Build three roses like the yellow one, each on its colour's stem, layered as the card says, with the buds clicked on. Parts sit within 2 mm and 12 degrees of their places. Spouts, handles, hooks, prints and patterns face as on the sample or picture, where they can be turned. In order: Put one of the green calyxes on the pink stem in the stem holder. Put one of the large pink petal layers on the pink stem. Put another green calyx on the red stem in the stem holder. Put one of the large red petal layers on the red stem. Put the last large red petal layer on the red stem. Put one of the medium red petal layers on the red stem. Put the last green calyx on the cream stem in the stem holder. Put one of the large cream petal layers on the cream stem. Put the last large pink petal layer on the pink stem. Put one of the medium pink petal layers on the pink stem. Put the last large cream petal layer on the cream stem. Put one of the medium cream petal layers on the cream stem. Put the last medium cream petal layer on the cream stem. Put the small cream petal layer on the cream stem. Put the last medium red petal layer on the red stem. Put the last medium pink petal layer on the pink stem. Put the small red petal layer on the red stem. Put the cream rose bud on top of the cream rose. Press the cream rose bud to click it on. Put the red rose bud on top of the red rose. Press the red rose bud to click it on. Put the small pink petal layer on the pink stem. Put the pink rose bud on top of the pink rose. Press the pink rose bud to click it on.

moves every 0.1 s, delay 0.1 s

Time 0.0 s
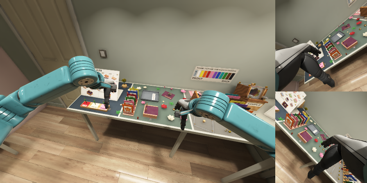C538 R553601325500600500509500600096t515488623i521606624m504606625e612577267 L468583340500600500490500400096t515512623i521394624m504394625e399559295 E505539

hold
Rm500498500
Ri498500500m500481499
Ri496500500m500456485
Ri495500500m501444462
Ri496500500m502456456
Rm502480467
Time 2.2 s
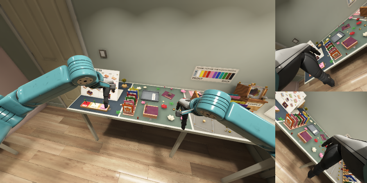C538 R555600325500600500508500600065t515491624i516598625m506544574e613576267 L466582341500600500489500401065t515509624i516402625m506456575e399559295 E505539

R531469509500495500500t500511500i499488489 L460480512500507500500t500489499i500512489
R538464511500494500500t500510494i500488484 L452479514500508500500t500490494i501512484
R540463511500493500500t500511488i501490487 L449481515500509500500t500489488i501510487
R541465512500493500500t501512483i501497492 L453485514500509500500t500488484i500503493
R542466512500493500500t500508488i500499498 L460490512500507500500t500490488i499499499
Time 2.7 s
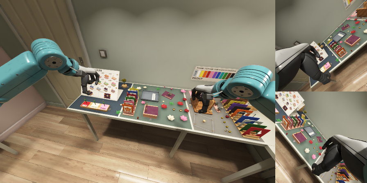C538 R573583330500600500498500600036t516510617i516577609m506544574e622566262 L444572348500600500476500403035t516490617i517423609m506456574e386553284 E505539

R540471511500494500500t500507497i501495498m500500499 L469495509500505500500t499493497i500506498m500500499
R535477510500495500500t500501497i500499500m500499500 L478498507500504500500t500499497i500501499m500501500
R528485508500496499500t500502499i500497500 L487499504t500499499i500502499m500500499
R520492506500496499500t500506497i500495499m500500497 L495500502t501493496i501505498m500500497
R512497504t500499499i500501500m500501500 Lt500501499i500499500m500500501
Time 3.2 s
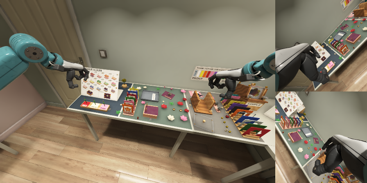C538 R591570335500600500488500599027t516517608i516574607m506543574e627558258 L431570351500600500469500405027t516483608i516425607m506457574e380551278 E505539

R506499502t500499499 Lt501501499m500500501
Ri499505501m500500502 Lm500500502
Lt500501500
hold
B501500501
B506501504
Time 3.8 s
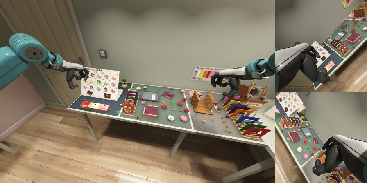C538 R593570336500600500487500599028t516517607i516576608m506544574e627557257 L431570351500600500469500405027t516482607i516424607m506457574e380551278 E505539

B515503509
B526505516
B536507522
B545509527
B552510531
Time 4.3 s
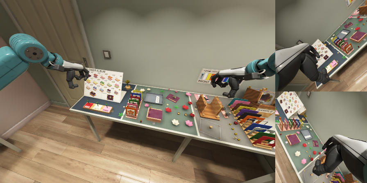C538 R593570336500600500487500599028t516517607i516577608m506544574e627557258 L431570351500600500469500405027t516482607i516424607m506457574e380551279 E505539

B557511535
B561512537
B563513539
B563514539
L499500500 B562513538
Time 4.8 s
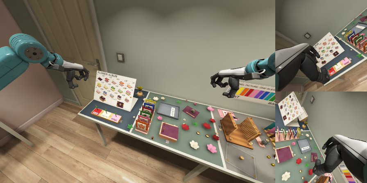C538 R593570336500600500487500599028t516517607i516577608m506544574e627557257 L431570351500600500469500405027t516482607i516424607m506457574e380551278 E505539

B560512537
B556511534
B549510530
B542509526
B533507521
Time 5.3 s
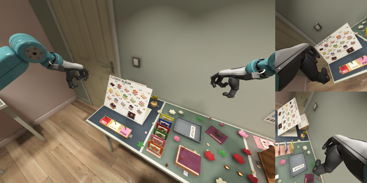C539 R593570336500600499487501599028t516517607i516577608m506544574e627557257 L431570351500600500469500405027t516482607i516424607m506457574e380551277 E505539

B524504515
B514502509
hold
hold
hold
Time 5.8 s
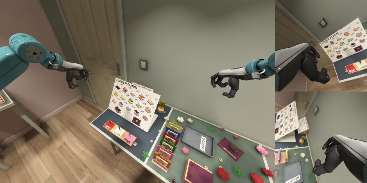C538 R593570336500600500487501599028t516517607i516577608m506544574e627557257 L431570351500600500469500405027t516482607i516424607m506457574e380551278 E505539

hold
hold
hold
R500503499e500505501 L500503499e501505501
R500508500e499511502 L500508500e501512502
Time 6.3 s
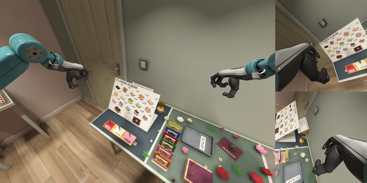C538 R593570336500600500487500599028t516517607i516577608m506544574e627558257 L431570351500600500469500405027t516482607i516424607m506457574e380552278 E505539

R500514501e499517503 L500514501e501519503
R500518501e500521503 L500518501e501523503
R500523500e500525503 L500523500e501527503
R500526500e501526501 L500526500e500527502
R500529500e501526501 L500528501e500527501
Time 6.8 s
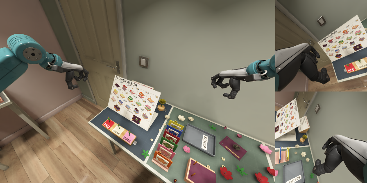C538 R593570335500600500487500599028t516517607i516577608m506544574e627559257 L431570350500600500469500405027t516482607i516424607m506457574e381554278 E505539

R500525500e501524501 L500525501e500525502
R500522500e501522502 L500522500e500523502
R500520500499500500500e501520503 L500520500e499521503
R500520500e501521503 L500520500499500500500e499522503
R500520501e501522503 L500520500e500522503
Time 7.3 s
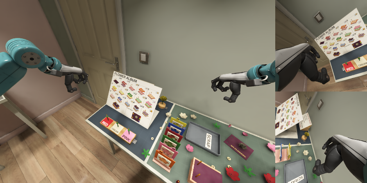C538 R592573332500600499487501599028t516517607i516577608m506544574e627561254 L431572347500600500469500405027t516482607i516424607m506457574e380556275 E505539

R500520501e502521502 L500520500e499521503
R500521500e502522502 L500521500e499523502
R500520500e502522502 L500521500e499523502
R500519500e502521502 L500520500e499521502
R500518500e502520502 L500518500e498520503
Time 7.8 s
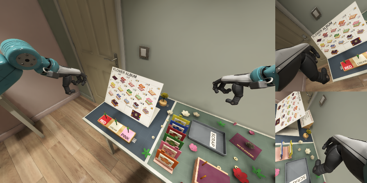C538 R592573328500600499487501599028t516517607i516577608m506544574e628561252 L431573343500600499469499405027t516482607i516424607m506457574e379557273 E505539

R500520500e502521502 L500520500e498521503
R500522500e503522502 L500521500e498522502
R500522500e503522502 L500521500e498523503
R500522500e503523502 L500522500e498524503
R500521500e502523503 L500522500e498524503
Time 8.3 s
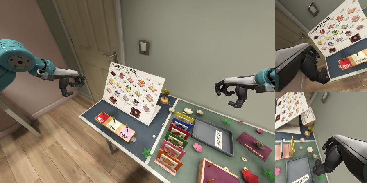C538 R592572324500600499487501599028t516517607i516577608m506544574e629561248 L430572339500600499469499405027t516482607i516424607m506457574e378557270 E505539

R500522500e503523502 L500522500e498523502
R500521500e503522502 L500521500e498522502
R500521500e503521501 L500520500e498522502
R500519499e503520501 L500519500500500500500e498521502
R500515499e503518503 L500516499e498519503
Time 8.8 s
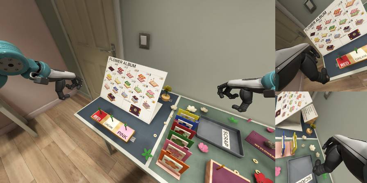C538 R591572319500600499487501599028t516517607i516577608m506544574e630561244 L430572334500600499469499405027t516482607i516424607m506457574e376557266 E505539

R500511499501500500500e503516505 L500511499e499517505
Re502510503 L500505499e500511503
L500501499501500500500e500505500
hold
L500501500
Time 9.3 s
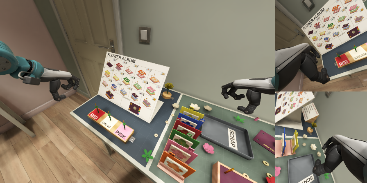C538 R591568315500600500487500599028t516517607i516577608m506544574e630560242 L429569330500600500469500405027t516482607i516424607m506457574e375557264 E505539

hold
hold
E499500
E484502
E456505
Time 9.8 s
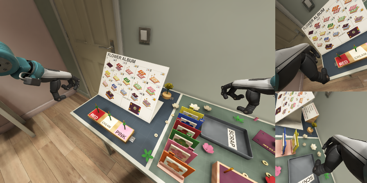C538 R591569315500600500487500599028t516517607i516577608m506544574e630560242 L429569330500600500469500405027t516482607i516424607m506457574e375557264 E505539

E424508
E404510
E402510
E421508
E452505
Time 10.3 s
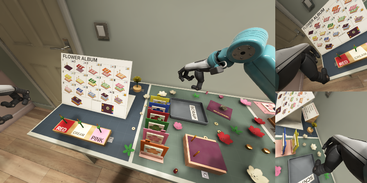C541 R552568342500600500451500587028t516517607i516577608m506544574e616559289 L396568296500600500506500400027t516482607i516424607m506457574e371556215 E484541

hold
hold
hold
hold
hold
hold
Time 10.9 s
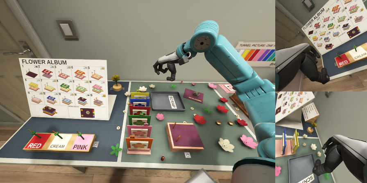C542 R532568349500600500437500578028t516517607i516577608m506544574e604559308 L386568278500600500523500403027t516482607i516424607m506457574e375556194 E474542

hold
Re507488498
Re512479496
Re512477495
Re511479494
Re508481495
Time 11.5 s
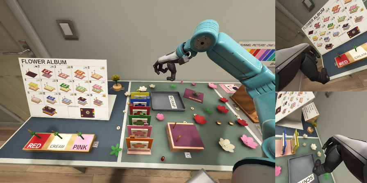C542 R532567349501600500437500578028t516517607i516577608m506544574e607552306 L386567278500600500523500403027t516482607i516424607m506457574e375556194 E474542

Re506484496
Re506487496
Re504488497
hold
hold
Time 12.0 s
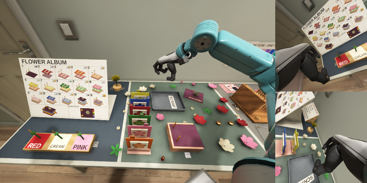C542 R532568349500600500437500578028t516517607i516577608m506544574e611544304 L386568278500600500523500403027t516482607i516424607m506457574e375556194 E474542

hold
R505502505500504500500t500502500i500499500
R511505511500508500500t500504499i500497499m500500499
R518512519500513500500t500503500i500498500m500499500
R523517525500517500500t500503499i500497499m500500499
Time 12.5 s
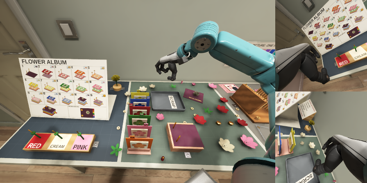C542 R535569353500600500443500582025t516519606i516575607m506544574e611544304 L386568278500600500523500403027t516482607i516424607m506457574e375556194 E474542

R526521528500519500500t501506499i501494499m500500497
R526523529500519500500t500499500i500499500m500501500
R526525528500519500500i500501501m500500501
R526526528501519500500t500497501
R527527528501519499500
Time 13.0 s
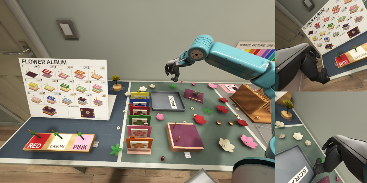C542 R549581367500600499475501597023t516521606i517573607m506544574e613545301 L386568278500600500523500403027t516482607i516424607m506457574e375556194 E474542

R526529528500519500500
R526531528500519500500
R525532528501519500500
R522530524501516499500
R517526519501513499500e492506507
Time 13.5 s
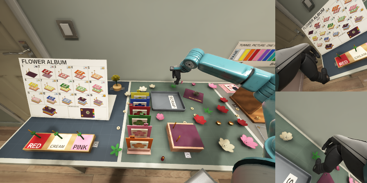C542 R563597382500600499509501600023t516520607i517573608m506544574e611550303 L386568278500600500523500403027t516482607i516424607m506457574e375556194 E474542

R512521513501509500500
R507515508500506500500
R504509503
hold
hold
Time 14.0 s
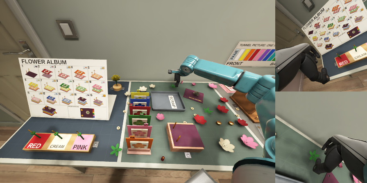C542 R567605387500600499522501598023t516520607i517573608m506544574e608553306 L386567278500600500523500403027t516482607i516424607m506457574e375556194 E474542

hold
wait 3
R500508501501501500500
R500516502501502501500
R500520501
R500518501
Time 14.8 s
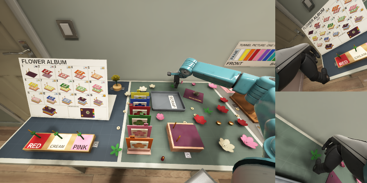C542 R567610388499600500523500597023t516520607i517573608m506544574e608554306 L386567278500600500523500403027t516482607i516424607m506457574e375556194 E474542

R500514500
R500509500
R500504500
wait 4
R500500499t501506500i500495501
R500499499499500499500t501511500i501489501
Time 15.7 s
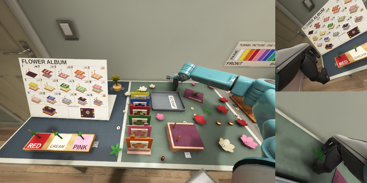C542 R567614388499600501523500597023t516520607i517573607m506544574e607556306 L386567278500600500523500403027t516482607i516424607m506457574e375556194 E474542

Rt500502499i500498499m500500499
Rt500501499i500500499m500500498
Rt500500499i500501499m500500497
R500499500m500500497
Rt500500501m500500502
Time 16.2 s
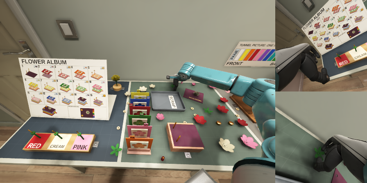C542 R567614387500600500523500597015t517526606i517569607m506544572e607556306 L386567278500600500523500403027t516482607i516424607m506457574e375556194 E474542

Rt501504501i501496501
hold
Ri500496501
Rt500499499i500499499
Rt500500499i500499499m500500498
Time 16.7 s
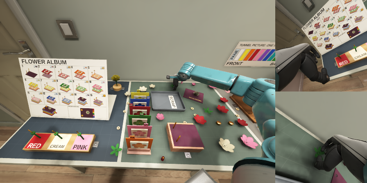C542 R567614387500600500523500597009t518530607i518564608m506543574e607556306 L386567278500600500523500403027t516482607i516424607m506457574e375556194 E474542

Ri500499499m500500497
Rm500500497
Rt500501500m500500502
Ri500499500m500500502
Rt500501500m500500501
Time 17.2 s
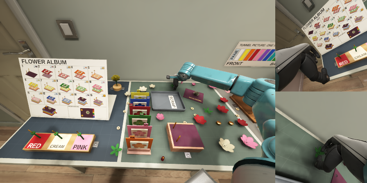C542 R567614387500600500523500597008t518530606i518563607m506543572e607556306 L386567278500600500523500403027t516482607i516424607m506457574e375556194 E474542

Rm500500501
Rt500501500i500499500m500500499
Rm500500498
R500497500t500501500
R500493500i500498500m500500497
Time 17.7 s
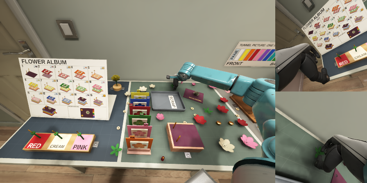C542 R567614387500600500523500597007t518531606i518563607m506543572e607556306 L386567278500600500523500403027t516482607i516424607m506457574e375556194 E474542

R500489500t500502500
R500487500
R500487500t500501500
R500488500m500500501
R500492500
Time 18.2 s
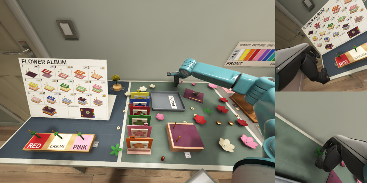C542 R567608387500600500523500597004t518533606i518561608m506543570e607554306 L386567278500600500523500403027t516482607i516424607m506457574e375556194 E474542

Rm500500502
hold
Rm500500502
hold
R496497498500498500500
R489492494500495500500
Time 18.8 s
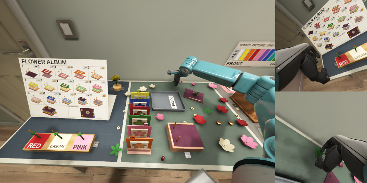C542 R567606387500600500523500597004t518533606i518561608m506543572e607554306 L386567278500600500523500403027t516482607i516424607m506457574e375556194 E474542

R479485489500491499500
R468478483500486499500
R461473479500483499500
R459472477499482499500
R459473476499482499500
